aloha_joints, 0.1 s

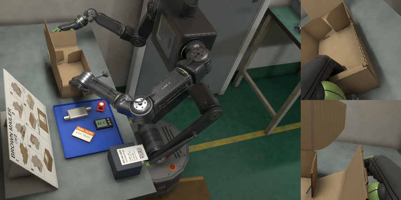R joints 2 18 25 105 57 -62 -5, 493 -358 850, 36 51 -78, 93 -18 31, 96, tips 12 -13 122, 21 106 124, 4 107 125, -12 106 122, -28 104 102. L joints 67 25 -86 84 93 -52 -27, 453 -34 820, -13 1 -99, -18 98 4, 4, tips 14 -39 123, 20 -57 124, 5 -60 124, -12 -63 121, -28 -64 110. Torso joints 410. Base. Camera 775 1087 2112, -36 -58 -73, -92 34 19
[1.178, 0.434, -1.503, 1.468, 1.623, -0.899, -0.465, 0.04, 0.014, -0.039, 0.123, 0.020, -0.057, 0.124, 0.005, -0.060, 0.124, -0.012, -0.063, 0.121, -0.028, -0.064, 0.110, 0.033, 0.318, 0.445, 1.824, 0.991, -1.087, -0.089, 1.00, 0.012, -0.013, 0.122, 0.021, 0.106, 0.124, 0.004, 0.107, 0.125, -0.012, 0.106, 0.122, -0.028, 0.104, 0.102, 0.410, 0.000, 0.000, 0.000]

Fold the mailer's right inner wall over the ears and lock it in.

[1.166, 0.428, -1.510, 1.449, 1.624, -0.898, -0.466, 0.00, 0.018, -0.062, 0.113, 0.020, -0.047, 0.120, 0.005, -0.054, 0.122, -0.012, -0.061, 0.120, -0.027, -0.062, 0.109, -0.004, 0.259, 0.411, 1.986, 0.819, -1.029, -0.062, 1.00, 0.017, -0.012, 0.122, 0.021, 0.106, 0.124, 0.004, 0.107, 0.125, -0.012, 0.107, 0.122, -0.028, 0.104, 0.103, 0.409, 0.000, 0.000, 0.000]
